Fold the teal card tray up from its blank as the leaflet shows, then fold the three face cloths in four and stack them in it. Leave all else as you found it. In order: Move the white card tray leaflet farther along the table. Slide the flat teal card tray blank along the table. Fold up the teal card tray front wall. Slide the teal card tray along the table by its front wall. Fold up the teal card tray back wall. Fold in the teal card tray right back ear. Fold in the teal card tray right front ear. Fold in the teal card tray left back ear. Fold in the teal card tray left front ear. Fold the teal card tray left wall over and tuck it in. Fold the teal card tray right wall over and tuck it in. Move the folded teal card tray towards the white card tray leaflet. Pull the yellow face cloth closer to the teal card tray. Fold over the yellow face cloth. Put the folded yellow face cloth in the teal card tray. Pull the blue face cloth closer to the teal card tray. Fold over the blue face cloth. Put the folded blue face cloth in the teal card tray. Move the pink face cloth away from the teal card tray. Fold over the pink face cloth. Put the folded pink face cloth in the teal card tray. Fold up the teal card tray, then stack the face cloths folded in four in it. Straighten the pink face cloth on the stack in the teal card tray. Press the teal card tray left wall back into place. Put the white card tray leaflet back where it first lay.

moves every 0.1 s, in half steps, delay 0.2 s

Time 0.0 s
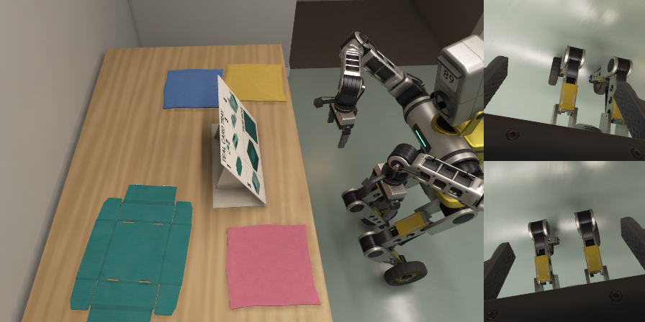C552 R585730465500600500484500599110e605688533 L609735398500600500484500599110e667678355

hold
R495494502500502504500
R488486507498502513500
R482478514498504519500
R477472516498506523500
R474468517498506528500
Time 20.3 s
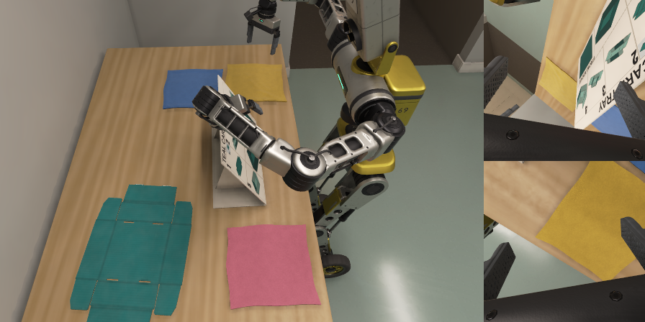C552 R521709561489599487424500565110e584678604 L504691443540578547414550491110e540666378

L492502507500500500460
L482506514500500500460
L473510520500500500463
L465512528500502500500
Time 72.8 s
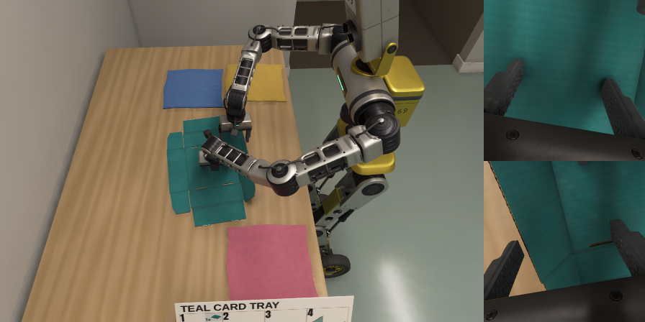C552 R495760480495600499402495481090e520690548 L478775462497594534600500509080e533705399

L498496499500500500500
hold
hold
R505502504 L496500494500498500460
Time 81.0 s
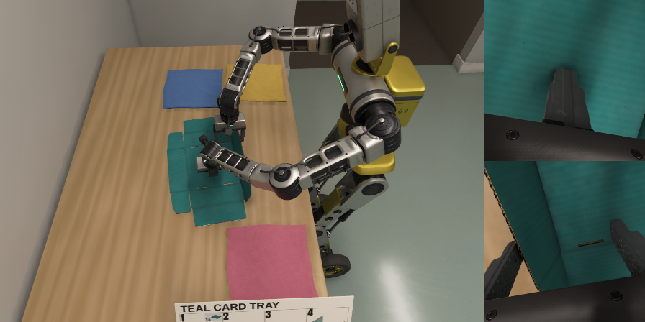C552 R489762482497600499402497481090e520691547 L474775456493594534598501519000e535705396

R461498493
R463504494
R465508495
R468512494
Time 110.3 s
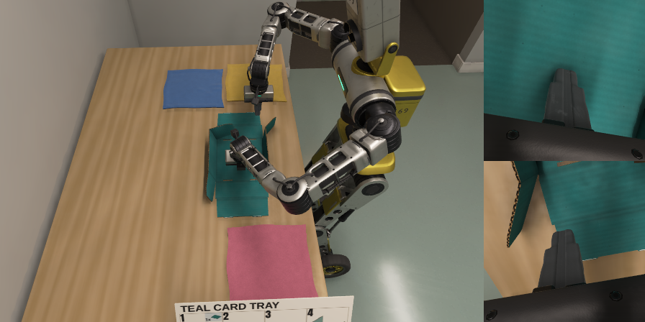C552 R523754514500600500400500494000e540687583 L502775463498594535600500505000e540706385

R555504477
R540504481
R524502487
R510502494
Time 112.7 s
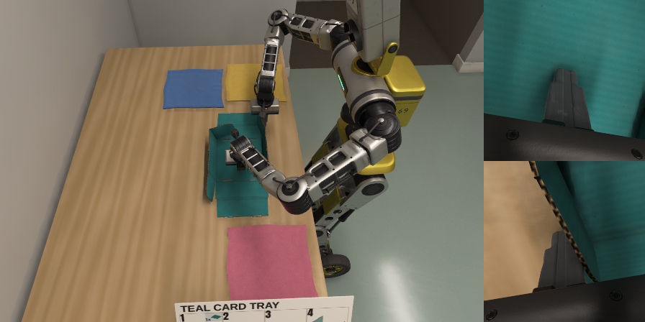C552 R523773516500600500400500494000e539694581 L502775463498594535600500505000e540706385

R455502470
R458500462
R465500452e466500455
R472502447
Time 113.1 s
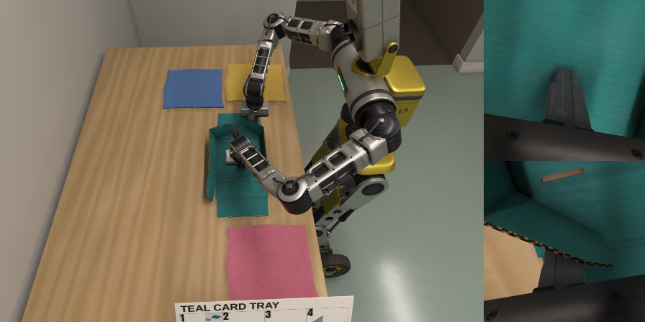C552 R513774510501600500400501494000e533695574 L502775463498594535600500505000e540706385

R482502449
R490502451
R500502453
R508502455
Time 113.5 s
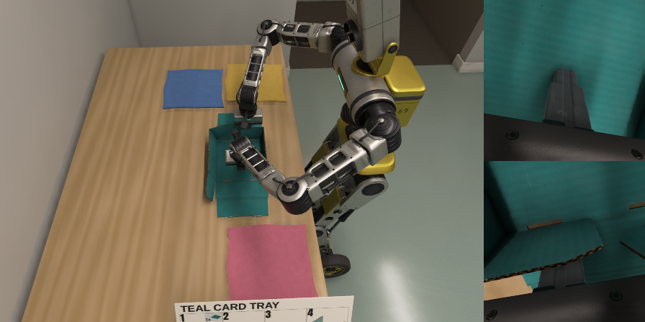C552 R508773499500600500400500494000e527696563 L502775463498594535600500505000e540706385

R514502456
R522502457
R531502462
R535502468
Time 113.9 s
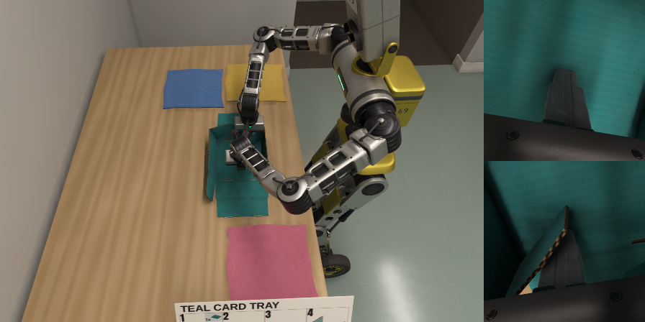C552 R511773489500600500400500494000e524698556 L502775463498594535600500505000e540706385

R530502479
R521502488
R509502495
R497502501
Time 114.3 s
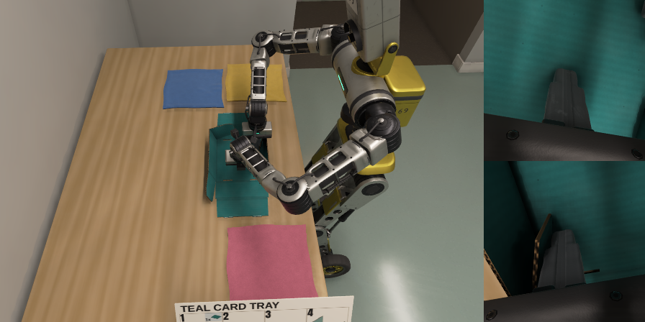C552 R518773483500600500400500494000e523700553 L502775463498594535600500505000e540706385

R473500516
R452500532e503484521
R450498545e507480532
R462496553
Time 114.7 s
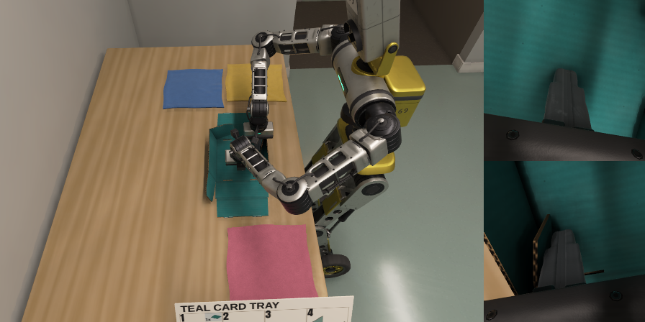C552 R515773485500600500400500494000e524698555 L502775463498594535600500505000e540706385

R475490557
R490484559
R504470562
R513456561
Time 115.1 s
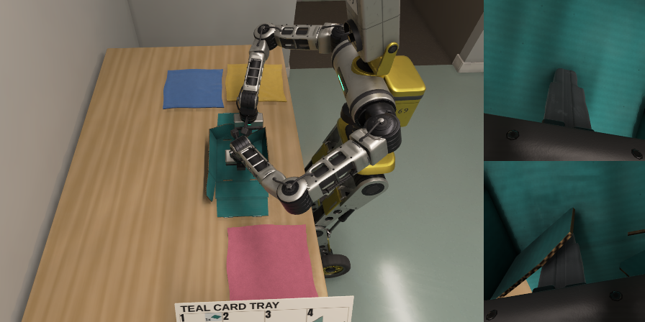C552 R508771497500600500400500494000e527695565 L502775463498594535600500505000e540706385

R510446540
R501440512
R491442496
R484452492e492474494
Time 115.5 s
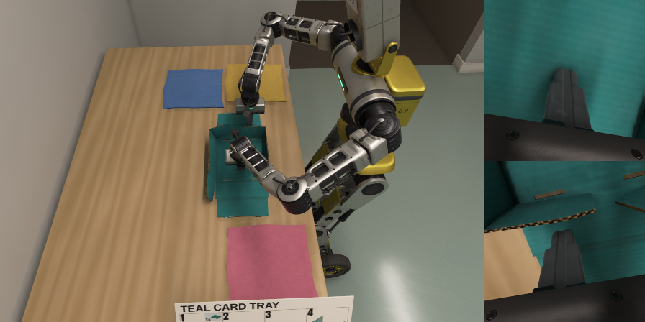C552 R511761507500600500400500494000e532689574 L502775463498594535600500505000e540706385

R487474494e494482495
Re497496496
hold
hold
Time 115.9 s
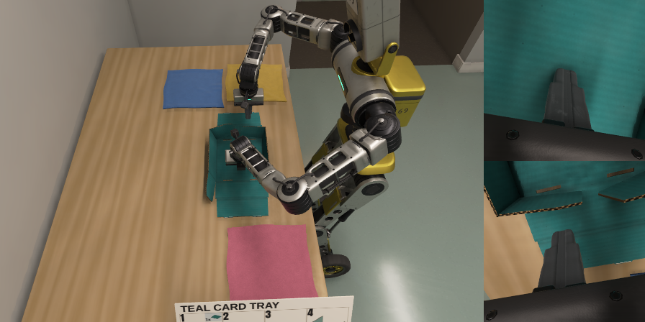C552 R509752506500600500400500494000e531685573 L502775463498594535600500505000e540706385

R486502496498500499540
R477502493497500501540
R468502489496500500540
R459502483496500500540
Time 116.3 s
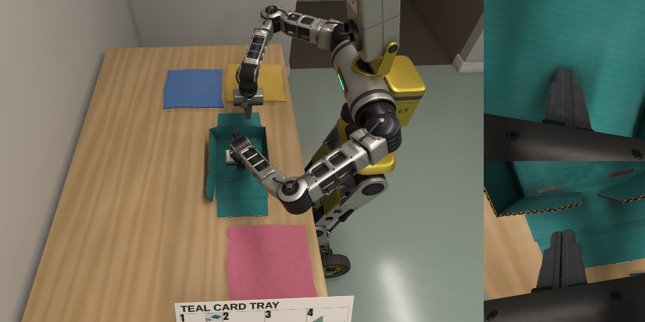C552 R507752506500600499400500494030e531685573 L502775463498594535600500505000e540706385

R452502480494500499500
R449502476494500499500
R448502473494500499500
R450502470494500499500
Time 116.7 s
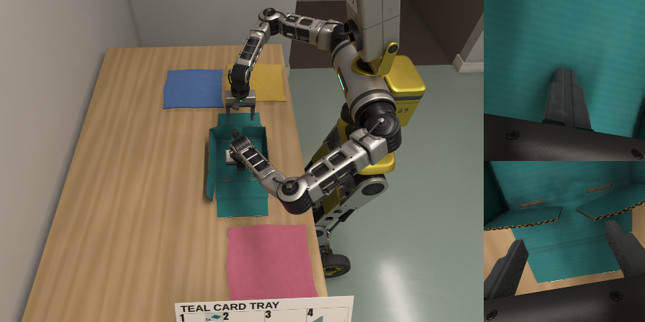C552 R498752502500600495400500494080e528687568 L502775463498594535600500505000e540706385

R451502468491500500500e482500467
R452502466491500500500
R454502465491500500500
R459504461488500501500
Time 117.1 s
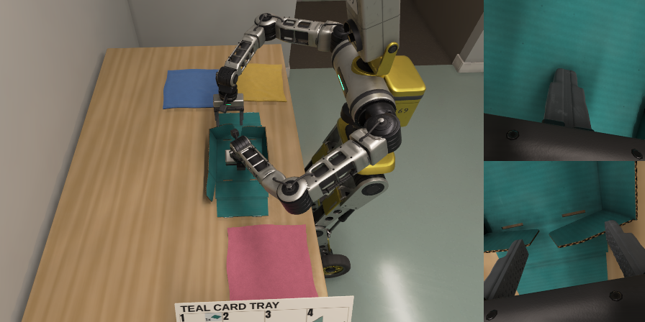C552 R488752495501599490400500494080e524687560 L502775463498594535600500505000e540706385

R464512459485500499500
R469522459483500499500
R479534470487500500500
R490544484490500502500
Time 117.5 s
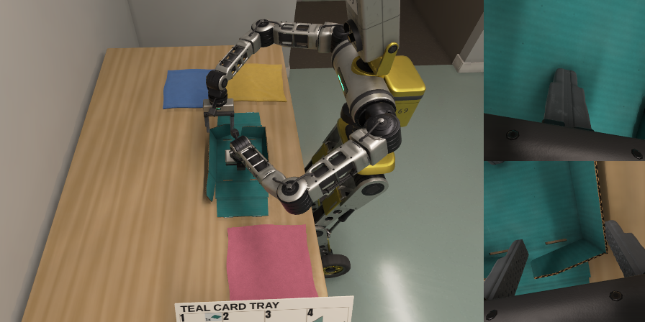C552 R480753486502598480400501494080e522691553 L502775463498594535600500505000e540706385

R498550495
R507552499498500499500
R522546499
R532540502e507508514
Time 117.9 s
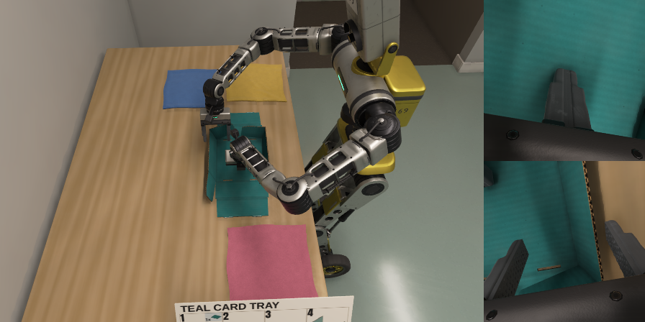C552 R479763482501597474400500494080e522697552 L502775463498594535600500505000e540706385

R528538502e506506512
R514538502e506516505
R506532501
R501520498
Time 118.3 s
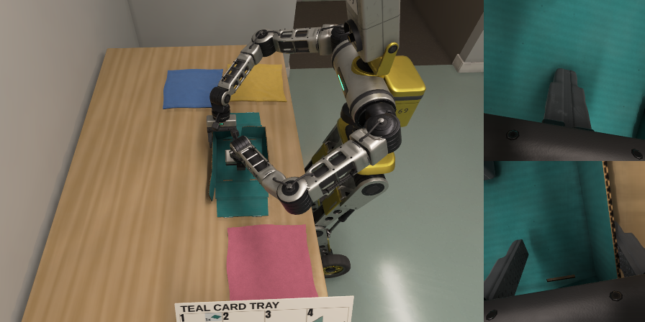C552 R485771483501597474400500494081e524700554 L502775463498594535600500505000e540706385

R500510500
R499506502
hold
hold
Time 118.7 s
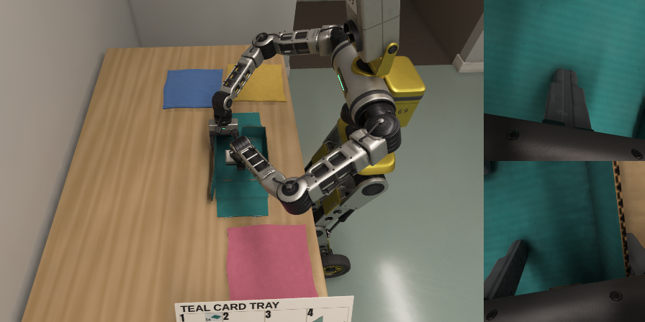C552 R485775483501597474400500494081e524701553 L502775463498594535600500505000e540706385

hold
R498508499
R498514499
R498516499
R498520499
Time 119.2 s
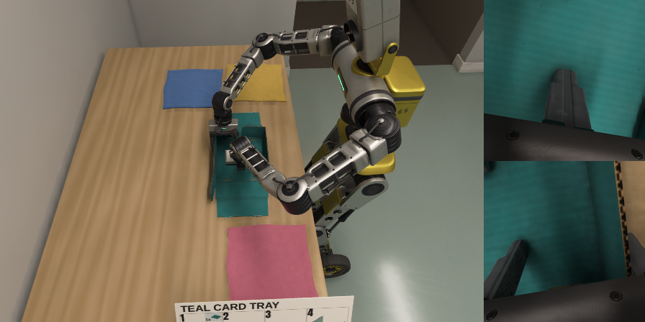C552 R485775483502597474400500494081e524702553 L502775463498594535600500505000e540706385

R498520499
R498522499
hold
R498522499
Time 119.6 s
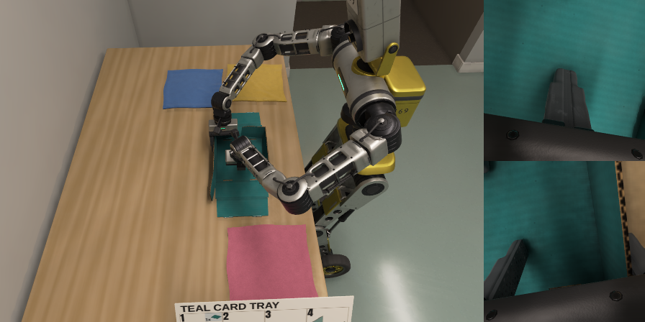C552 R485775483503597474400501494081e524702553 L502775463498594535600500505000e540706385

hold
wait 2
R498522499 L497498496
L498488495
L495464491499500502500
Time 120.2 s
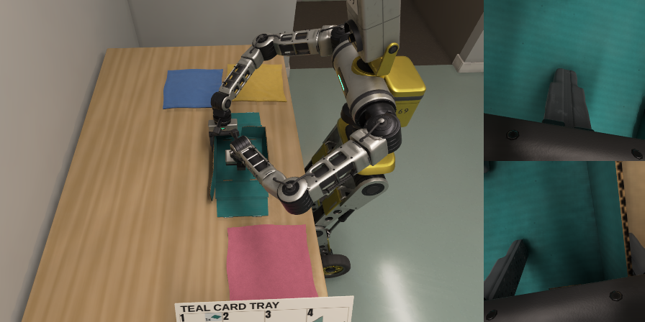C552 R485775483504597474400502494081e524702553 L502775462499594534600500505000e540706385

L492444483496500500500
L483438470485500499500
L474444457474500499500
L463452447468500498500
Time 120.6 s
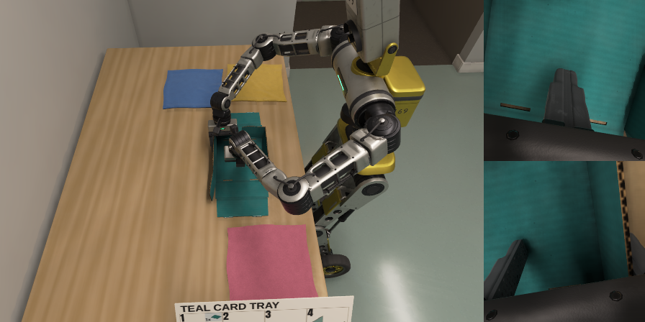C552 R485775483504597474400503494081e524702552 L500764458498596529600500505000e539700382

L454462438468498498500
L447474435470498497500
L442486435475500497500e486472520
L433494440485500499500e490482517
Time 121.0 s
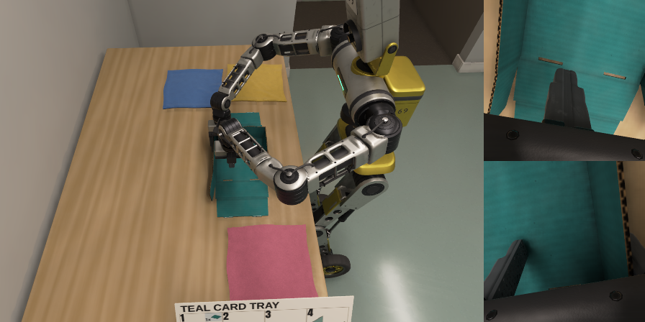C552 R485775483504597474400503494081e524702552 L491755445500600506600500506000e535691385

L429500444e491490515
L434502453
L443502462
L457502473
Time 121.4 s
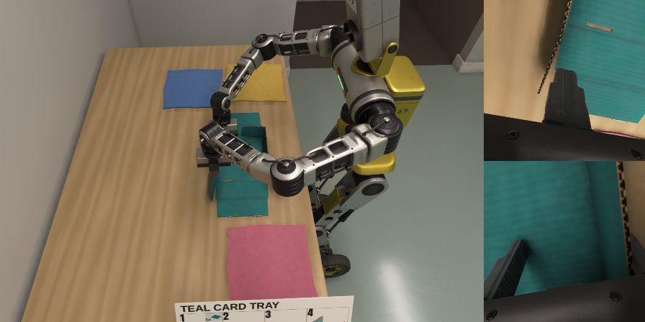C552 R485775483504597474400503494081e524702552 L477754433500600499600500506000e533688389

L471502482
L485502491
hold
hold
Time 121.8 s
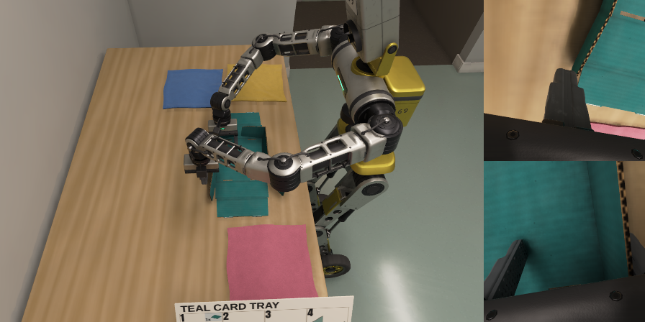C552 R485775483504597474400503494081e524702552 L470754428500600500600500506000e532689392

hold
hold
L497502501
L495504502
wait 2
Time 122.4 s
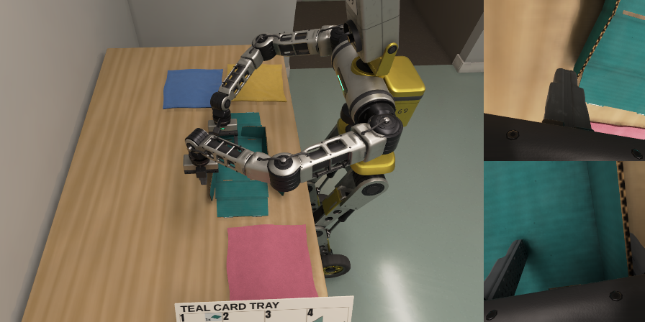C552 R485775483504597474400503494081e524702552 L470754428500600499600500506000e531689393

hold
L498514499
L498528499
L499542502
L499552502500502500500
